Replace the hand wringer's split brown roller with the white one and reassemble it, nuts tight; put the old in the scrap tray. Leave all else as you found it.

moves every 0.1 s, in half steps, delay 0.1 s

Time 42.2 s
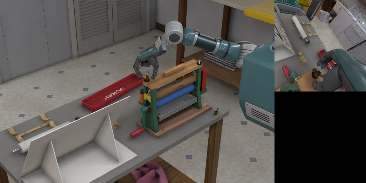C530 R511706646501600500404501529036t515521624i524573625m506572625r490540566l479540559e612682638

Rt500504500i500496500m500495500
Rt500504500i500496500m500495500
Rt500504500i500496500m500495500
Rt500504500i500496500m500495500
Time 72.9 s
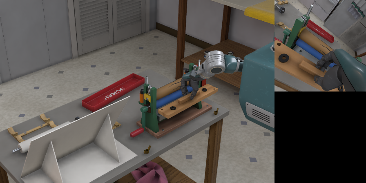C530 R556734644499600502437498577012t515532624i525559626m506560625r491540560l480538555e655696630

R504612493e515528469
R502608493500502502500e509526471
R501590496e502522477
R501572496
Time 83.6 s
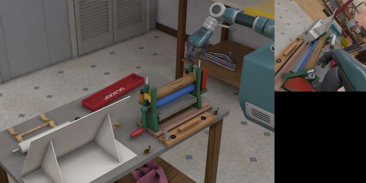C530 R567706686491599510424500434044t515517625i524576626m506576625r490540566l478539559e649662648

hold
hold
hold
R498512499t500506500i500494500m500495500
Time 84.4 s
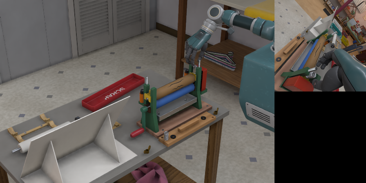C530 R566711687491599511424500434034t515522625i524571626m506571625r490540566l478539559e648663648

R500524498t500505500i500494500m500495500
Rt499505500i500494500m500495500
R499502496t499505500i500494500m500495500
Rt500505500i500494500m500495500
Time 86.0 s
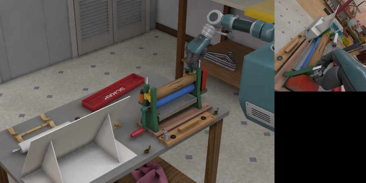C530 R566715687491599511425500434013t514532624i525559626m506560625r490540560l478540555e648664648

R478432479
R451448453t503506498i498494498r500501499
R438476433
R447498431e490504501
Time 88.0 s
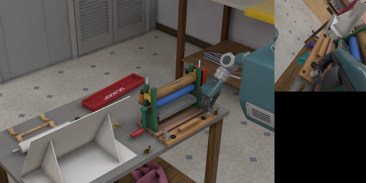C530 R582758665491599510425500434013t515532625i524559626m506560624r490542559l478541554e664677639

Rm500500501
hold
hold
R500498498t501503499i500497499m500499499
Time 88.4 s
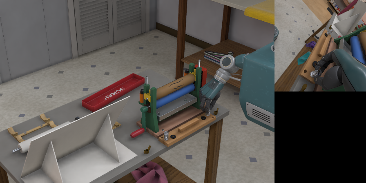C530 R582759665491599511425500434013t515532625i524559626m506560625r490542559l478541554e664678639

Rt501500500i500499500m500500499
Rt500499500i500501500m500501499
R499496496t500499500i500502500m500502500
R499488496t500498500i500503500m500503500
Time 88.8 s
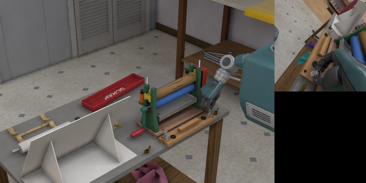C530 R582759665491599511425501434015t515530625i524560626m506560625r490542559l478541554e664677639

R499474496502502500500t500497500i500503500m500503500
R495452497500512500500t500493500i499510500m500508501r500500502l500500502
R488430495498526500500t500488500i499514500m500513501l500499504
R482408494496542501500t501485499i500517499m500517500
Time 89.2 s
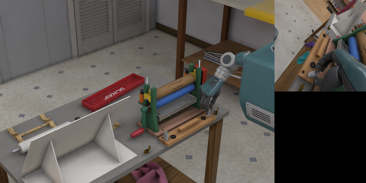C530 R581754665492599511423501436023t514527625i524565626m506565625r490541560l478541554e666675639

R473396492494556501500t501483500i500517500m500518500r500500502l501499503e534446504
R467392494494562501500t500483500i500517500m500518500e528444505
R466392494492564502500t500482500i500517500m500518500r500500502
R465392499492564500500t500484499i500516499m500516499r500500502l500500501
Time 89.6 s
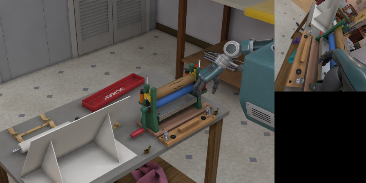C530 R577735665495599511406499467065t515507625i524587626m506587626r490541562l479539558e673665639

R467392506492564500500m500509499
R471396516492564500500m500504500r500500502
R478402528492562502500r500499501
R489424544494556501500r500499501
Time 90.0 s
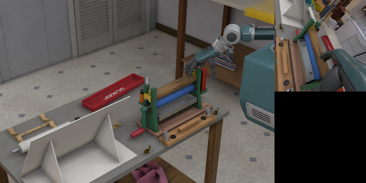C530 R570714666499600508401498511096t515491624i524603625m506602625r490541565l478539559e673659641

R500450558494550501500r500499501
R514488571494550500500
R520514578494552500500
R519538574496552499500
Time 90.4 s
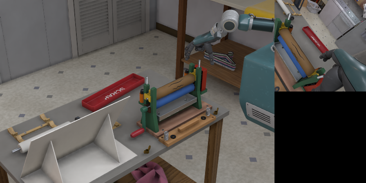C530 R570703678500600504412498547096t515491624i524603625m506602625r490540566l478539559e670657642

R513546561496548501500
R506542540498536500500
R502528522500522500500
R500514508502510500500
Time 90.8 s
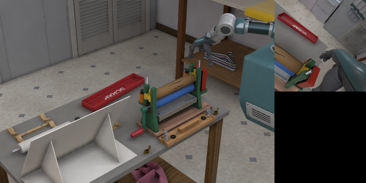C530 R573711691501600500431500573096t515491624i524603625m506602625r490540566l478539559e667661643

hold
R499500496500500500500
R499498496
hold
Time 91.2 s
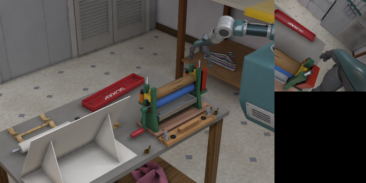C530 R573713692501600501435500576096t515491624i524603625m506602625r490540566l478539559e666662643

R499504496t500507500i500494500m500495500
R499518496
R499532496t500506500i500495500m500495500
R500540498t500506500i500494500m500495500
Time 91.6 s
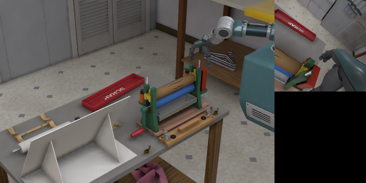C530 R573715692501600500435500576085t515498624i524597625m506598625r490540566l478539559e666663643

R499536496t500507500i500494500m500495500e496508499
R501528496t500507500i500494500m500495500e498500500
R501516498t500506500i500494500m500495500e498500500
Rt500506500i500494500m500495500
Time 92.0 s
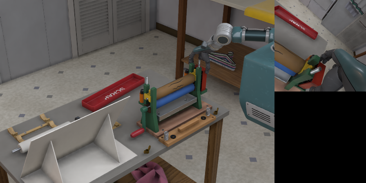C530 R573722692501600500435500576073t515504624i524591625m506593625r490540566l478539559e665664643

Rt500506500i500494500m500495500
R499498496t500505500i500495500m500495500
Rt500500501i500499500m500495500
Rm500495500
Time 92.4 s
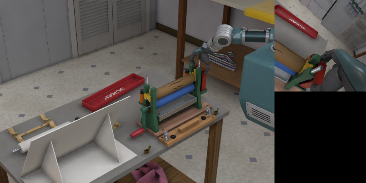C530 R573723693501600500435500576062t515509624i524585625m506586625r490540566l478539559e665664643

Rt500506500i500497500m500498500
Rt501519498i499492500m500494499r500500498l501500498
Rt502529495i499487499m500490498r500500497
Rt502531494i499485499m500486497l501500497
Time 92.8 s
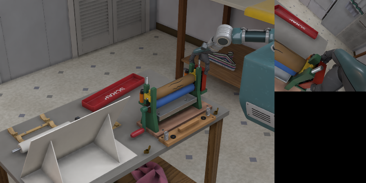C530 R573723692501600500435500576059t515510625i524585625m506585625r490540565l479539558e665664643

Ri499483498m500485497r500500497
Rr500500497l500500498
R501490498r500500497l500500498
R501482498m499485497r500500497l500500498
R507472502
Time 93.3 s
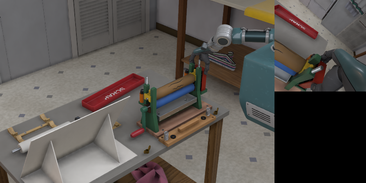C530 R573723692501600500435500576058t515511624i524584625m507585625r490540561l479539555e665664643

R513472509t502530494r500501497l500501498
R526478520
R536488528
R536494526r499501499l500501498
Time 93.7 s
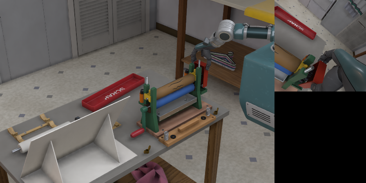C530 R575718695501600501435500576058t515511624i524584625m506585625r491541558l479540553e667662643

R523498517
R513502511
R510510506r500502499
R507536504
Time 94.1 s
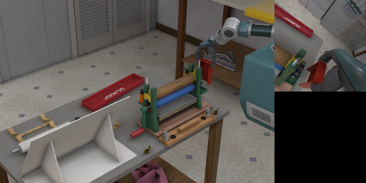C530 R581718700501600500435500576058t515511624i524584625m506585625r490541557l478541551e669661642

R507564502
R504588501
R502594500
R501586496
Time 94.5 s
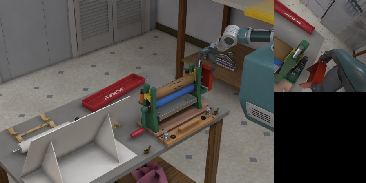C530 R582729701501600500435500576058t515511624i524584625m506585625r490543556l478541551e668664642

R501568496
R499546496502502500500
R499530496
R500514498
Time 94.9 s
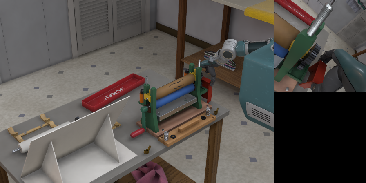C530 R582745701501600501435500576058t515511624i524584625m506585625r490543556l478541551e665671641

hold
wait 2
Rt501515499i499492500m500492499
R499498496t499500500i500500501m500499500
Rt500499500i500501500m500501500
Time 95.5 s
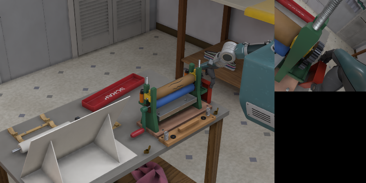C530 R583746701501600501435500576059t515511625i524585625m506585625r490543556l478541551e665671641

R501496496t500499500i500501500m500502500
R501488496t500499500i500502500m500502500
R500476498t500498500i500503500m500503500
R498464499500496500500t500491500i500508500m500508500r500498503l500500502e505480505
